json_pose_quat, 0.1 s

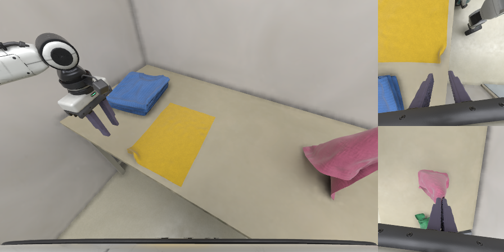R 342 -528 1169, 20 -14 -97, 79 -56 25, 3. L 463 284 982, 0 0 -100, -96 28 0, 40. Base. Head 0 50. Camera 147 0 1368, 64 0 -77, 0 -100 0
{"right": {"position": [0.342, -0.528, 1.169], "rotation": [0.109, 0.881, 0.456, 0.058], "gripper": 0.003}, "left": {"position": [0.463, 0.284, 0.982], "rotation": [0.000, 0.601, -0.799, 0.001], "gripper": 0.040}, "base": [0.000, 0.000, 0.000], "head": [0.001, 0.874]}

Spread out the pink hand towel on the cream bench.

{"right": {"position": [0.342, -0.519, 1.177], "rotation": [0.115, 0.881, 0.456, 0.060], "gripper": 0.005}}
